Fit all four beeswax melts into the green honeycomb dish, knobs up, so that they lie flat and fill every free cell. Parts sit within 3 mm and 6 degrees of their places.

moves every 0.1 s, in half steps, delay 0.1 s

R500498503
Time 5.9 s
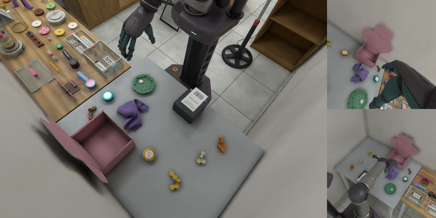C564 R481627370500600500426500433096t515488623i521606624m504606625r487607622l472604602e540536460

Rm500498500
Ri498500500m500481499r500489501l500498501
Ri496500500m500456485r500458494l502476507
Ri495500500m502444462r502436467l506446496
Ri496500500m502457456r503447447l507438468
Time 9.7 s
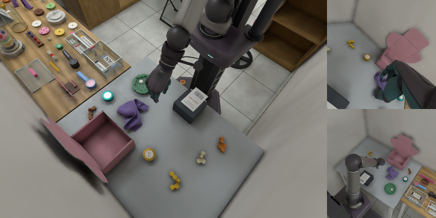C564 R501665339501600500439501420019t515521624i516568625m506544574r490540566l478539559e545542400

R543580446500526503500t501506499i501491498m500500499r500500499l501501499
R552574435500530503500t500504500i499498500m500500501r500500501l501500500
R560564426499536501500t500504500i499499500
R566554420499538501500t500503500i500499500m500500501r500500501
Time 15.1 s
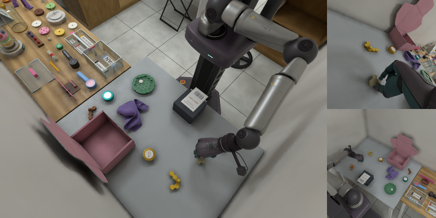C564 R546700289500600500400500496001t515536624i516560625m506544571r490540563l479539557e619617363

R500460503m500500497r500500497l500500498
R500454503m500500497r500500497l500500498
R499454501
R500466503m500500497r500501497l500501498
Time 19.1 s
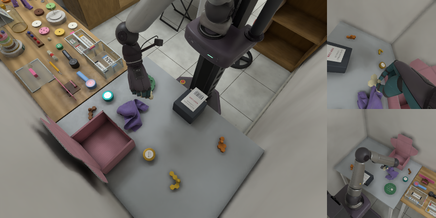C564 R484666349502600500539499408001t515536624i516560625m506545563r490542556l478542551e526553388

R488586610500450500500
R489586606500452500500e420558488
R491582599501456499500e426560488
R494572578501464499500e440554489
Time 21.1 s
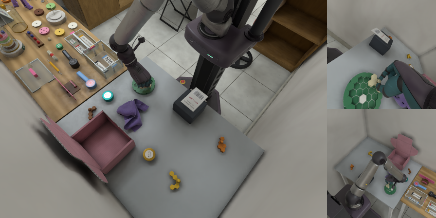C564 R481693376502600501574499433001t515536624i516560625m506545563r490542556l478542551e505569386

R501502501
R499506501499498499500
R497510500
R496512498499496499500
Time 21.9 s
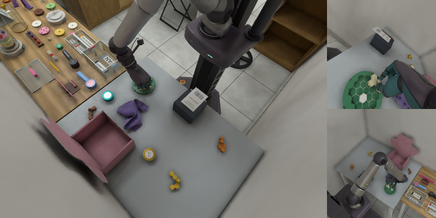C564 R480696376503600501576498435001t515536624i516560625m506545563r490542556l478542551e502572385

R501512501
R500510500
R501508499
hold
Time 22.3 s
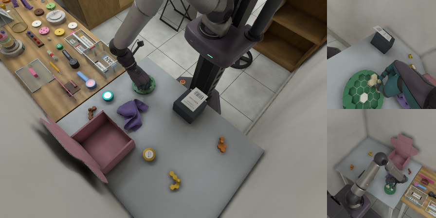C564 R480698376503600501576498435001t515536624i516560625m506545563r490542556l478542551e501573385

hold
R501500501
hold
hold
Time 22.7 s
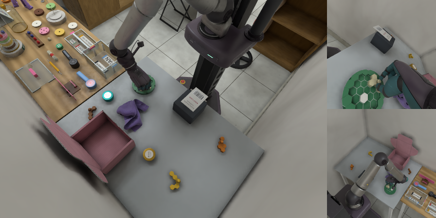C564 R480699376503600501576498435001t515536624i516559625m506545563r490542556l478542551e501573385

Rt501506498i501494498
Rt500499500i500499500
Rt500498500i500502500
Rt500497500i500504500
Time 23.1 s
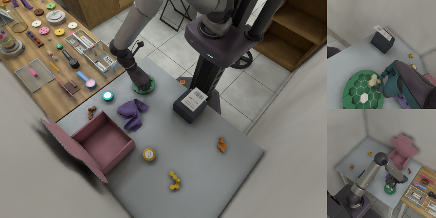C564 R480699376503600501576498435004t515534624i516560625m506545563r490542556l478542551e501573385

hold
hold
Rt500497500m500498503r500500503l501498502
Ri499501500m500497505r500499504l500499502
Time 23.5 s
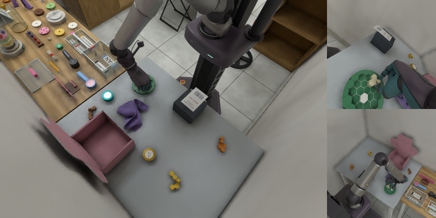C564 R480699376503600501576498435007t515531624i516564625m506544563r490542556l478542551e501573385

Rm500500506r500498507l500499504
Rm500500504l500499503
Rm500500503r500500504l501498504
Rm500500502r500500502l501498503
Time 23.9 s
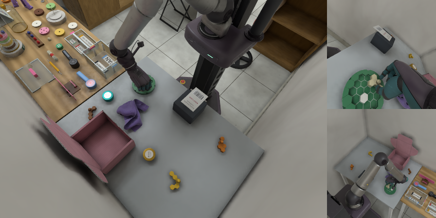C564 R480699376503600501576498435009t515530624i515565625m507543569r490540563l478540555e501573385

Rm500500502r500500502l501499504
Rm500500502r500500502l501500502
R501496501m500500502
R501478501m500500502l500500501
R501458501m500500502l500500501
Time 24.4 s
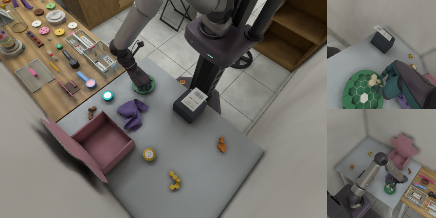C564 R480698376503600501576498435009t515529624i515565625m507543572r490541565l479539559e502573385

R497448500501502501500
R489450496501506501500m499501502e525472504
R464458484501516501500e514488501
R437466471500526500500e497504500
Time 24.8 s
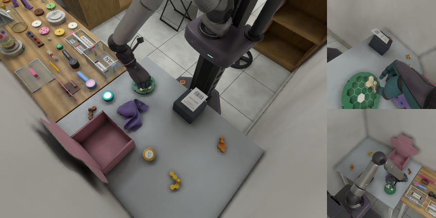C564 R479690375502600501574499433009t515529624i515565625m506543574r490541566l479539560e506568386

R406474457499534501500e483518499
R388480452499540501500e472530498
R379484447499542501500e468538497
R374488445500544503500
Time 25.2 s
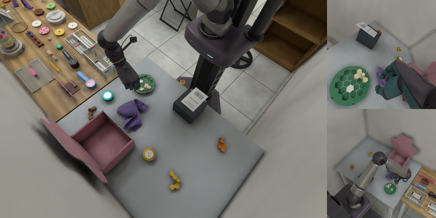C564 R463686368502600501560499420009t515529624i515565625m506543574r490541566l479539560e502572386

R372492445500544503500
R372496445500544503500
R373496444500544503500e461560495
R375498443498542504500e464566492
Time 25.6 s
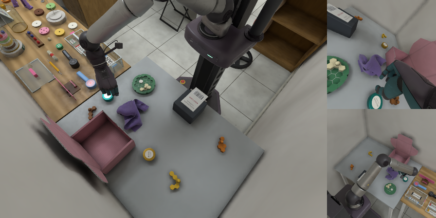C564 R442685358502600501537500407009t515529624i515565625m506543574r490541566l479539560e495581386

R377502443498542504500
R386508446500542503500
R410516459500536503500
R439520471500528503500
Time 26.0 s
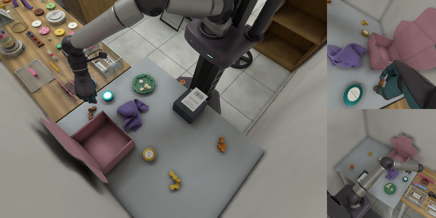C564 R421686349501600500514500401009t515529624i515565625m506543574r490541566l479539560e489593385

R468520485500518503500
R488518495
R497514500
R501510501
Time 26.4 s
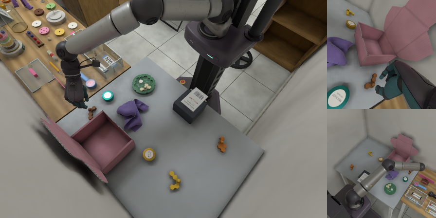C564 R415689346500600501504501400009t515529624i515565625m506543574r490541566l479539560e488597385

R501506501
R501504501
hold
hold
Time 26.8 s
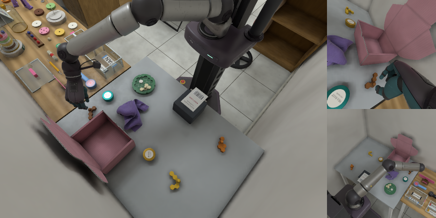C564 R415690346500600500504500400009t515529624i515565625m506543574r490541566l479539560e487597385

hold
R501514499
R499530496
R498542494500498500500
R498544494
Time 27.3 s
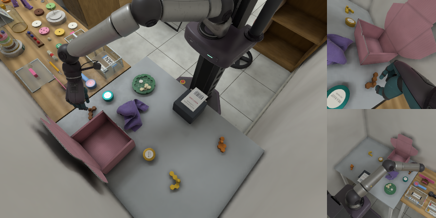C564 R415694345500600501504501400009t515529624i515565625m506543574r490541566l479539560e486600385

R500538497
R501530499499500501500
R501520501e496520496
R501512501
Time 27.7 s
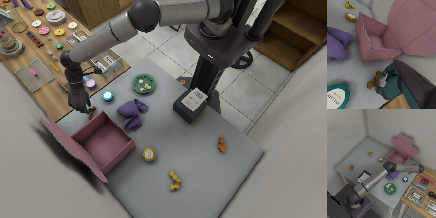C564 R415700345500600500504500400009t515529624i515565625m506543574r490541566l479539560e485605385

hold
R503502500
Ri501500500
Rt500504500i501497500
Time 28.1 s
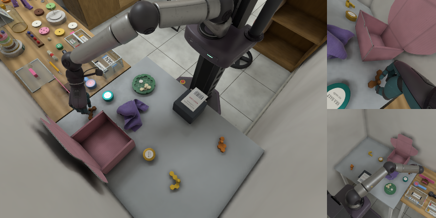C564 R415701345500600500504500400009t515529624i515565625m506543574r490541566l479539560e485605384

hold
Ri500497500
Rt500501500i500497500
Rt500499500i500496500
hold
Rt500499500i500496500
Ri500496500
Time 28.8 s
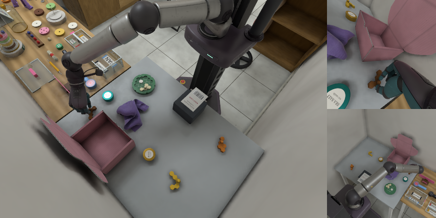C564 R415701344500600500504500400006t515531624i516560625m506543574r490541566l479539560e485605384

Ri500495500
Rt500502500i500499500
Rt501508498i501495498m500500499r500500499l500500499
Rt501513496i501491496m501500497r500500497l501500497
Rt501515495i502488495
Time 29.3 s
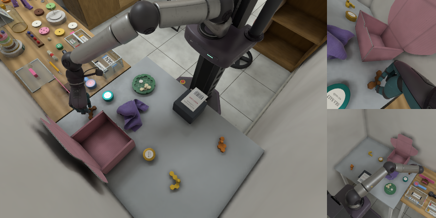C564 R415701344500600500504500400004t515531624i516557625m506544574r490541565l478539559e485605384

R501492501m500500497r500500497l501501497
R501484501t501514496i502488496m500500497r500500497l501501497
R501470501m500500497
R501458501i502487495m500500497r500500497l500500498
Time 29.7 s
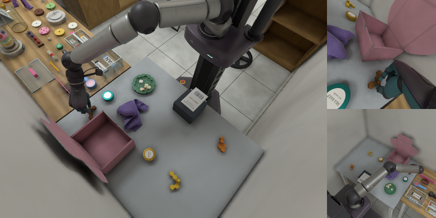C564 R415700345500600500504500400002t515533624i516557625m506544570r490541561l479540555e485604384

R501452501m500500497r500501497l500500498
R501454501
R501466501m500500497r500501497l500501498
hold
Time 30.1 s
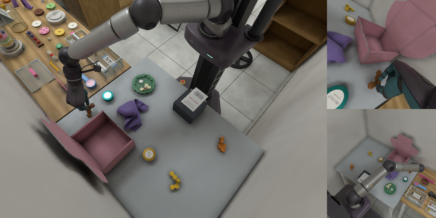C564 R415693345500600500504500400002t515533624i516557625m507544567r490541558l479540553e487599384

hold
Rm500500497r500501499l500501499
hold
hold
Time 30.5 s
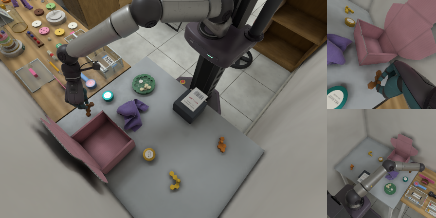C564 R415691345500600500504500400002t515533624i516557625m507544564r490542557l478541551e487599385

R503494503500508500500
R505490503500516500500
R508486506500528500500
R512484508500538500500
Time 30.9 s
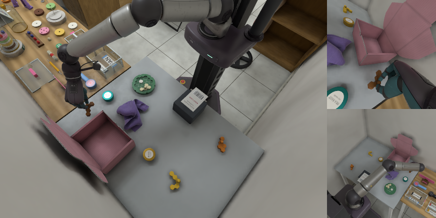C564 R415691345500600500499500400002t515533624i516557625m507544563r490542556l478541551e489596384

R515486511500544500500e535450482
R519488513499546501500e538450480
R520490514499548501500
R520492514500548500500
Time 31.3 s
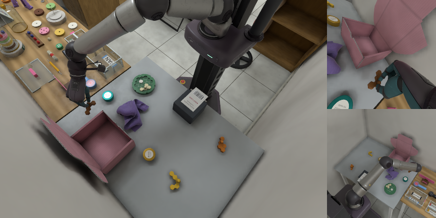C564 R417689346500600500474499404002t515533624i516557625m507544563r490542556l478541551e495587381

R520492514500548500500
R520494514500548500500
R522492513500548500500
R523494511500548500500
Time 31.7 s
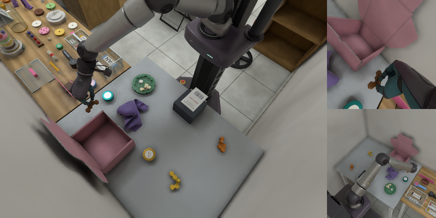C564 R420688349500600499448499415002t515533624i516557625m507544563r490542556l478541551e501579379

R525492513500548500500
R525492513500548500500e541474480
R528492513499548501500e542476479
R529492512499546501500
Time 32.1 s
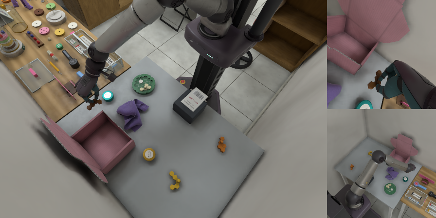C564 R424686350500600499426499433002t515533624i516557625m507544563r490542556l478541551e508574376

R533490513500546500500
R539488517500548500500
R548484521501548501500
R559484528501548501500
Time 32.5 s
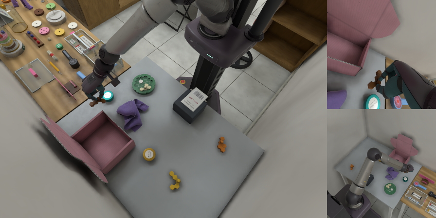C564 R430685352499600499410499456002t515533624i516557625m507544563r490542556l478541551e516569374

R570484534500548500500
R580488542500548500500e566464493
R589492549500546500500e570468492
R594494555500546500500e556462512
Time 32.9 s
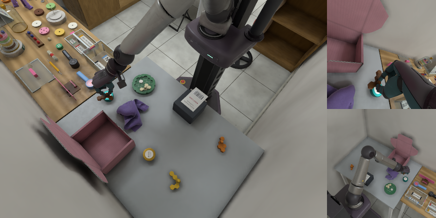C564 R441682358498600499401498483002t515533624i516557625m507544563r490542556l478541551e527563373

R594498558500548500500e541458528
R591500561500548500500t503514496m500501500r500501499e532462530
R588504561500548500500e531470523
R586504558500548500500e530476519
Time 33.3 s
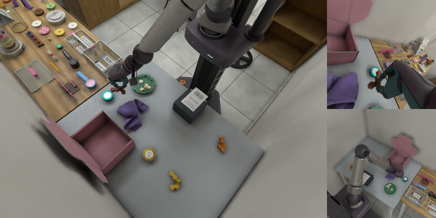C564 R457681367497600499401498511003t515533624i516557625m507544563r490543556l478541551e535556377

R583506555500548500500e526482514
R579508553501546499500e522486510
R575510551501546499500
R571510550501548499500
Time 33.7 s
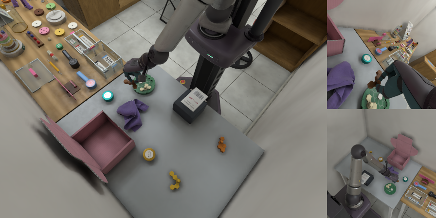C564 R471682376497600500408497538003t516533624i516557625m507545563r490543556l478541551e539553379

R565512547500548500500
R561512545500548500500
R554516540500546500500
R546516534501544499500
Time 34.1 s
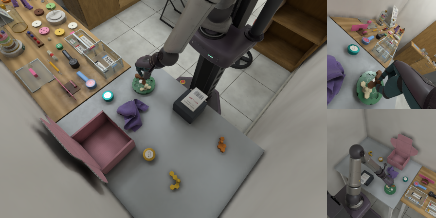C564 R482685384497600501422497563003t516533624i516557625m507545563r490543556l478541551e540553379

R532516525501536499500
R520514517503528500500
R508516509
R504516504500508500500
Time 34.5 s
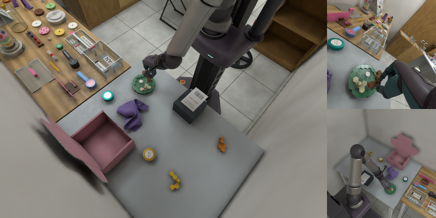C564 R487687388497600502437496577003t516533624i516557625m507545563r490543556l478541551e539555377

R501514501
R500510503t501513496
R500506503
hold
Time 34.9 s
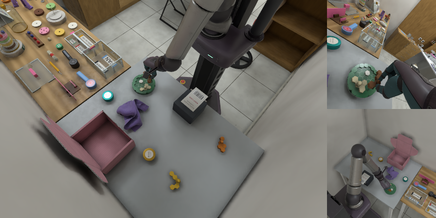C564 R487690388497600502438496579003t515533624i516557625m507545563r490543556l478541551e538557375

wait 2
R500500503
R501504504500496500500
R501510504499494499500e505508488
R501512504499492499500
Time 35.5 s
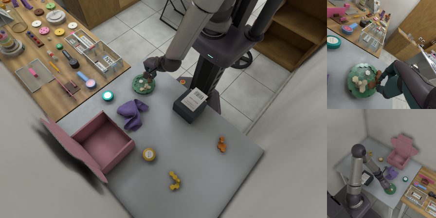C564 R487690388497600502438496578003t515533624i516557625m507545563r490543556l478541551e538557374

R501514504500494497500
R501512504
R500514503500498500500
R500514503
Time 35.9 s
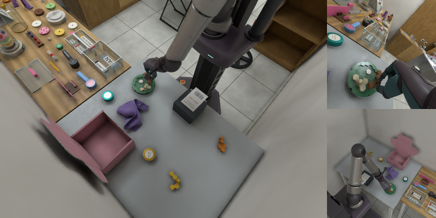C564 R488693388498600502435497576003t515533624i516557625m507545563r490543556l478541551e538559372

R500514503
R501512501
R501512501
R501512501
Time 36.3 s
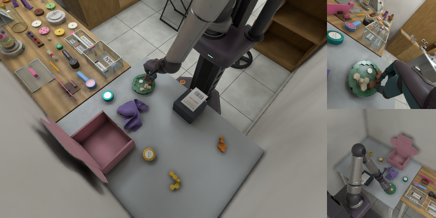C564 R487695388498600502435497576003t515533624i516557625m507545563r490543556l478541551e537562369

R500514503
R500514503
R501514504
hold
